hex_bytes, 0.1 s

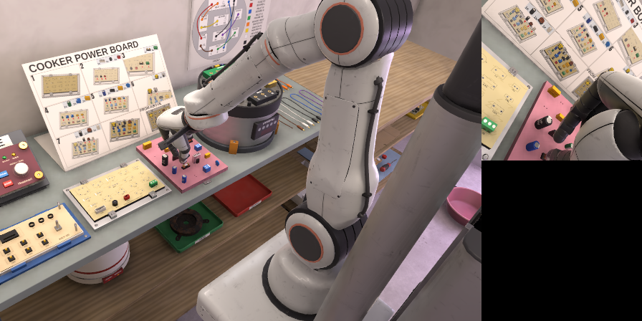R -71 713 854, 15 97 17, -65 -3 76, 0, tips 21 50 177, 23 83 178, 9 60 103, -14 56 92, -31 56 81. Base. Camera 780, 9 64 77, 99 -15 0

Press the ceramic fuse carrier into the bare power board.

7B080B83C7F282580EFFF80080080080080080080080080080080C80D800800800800800800
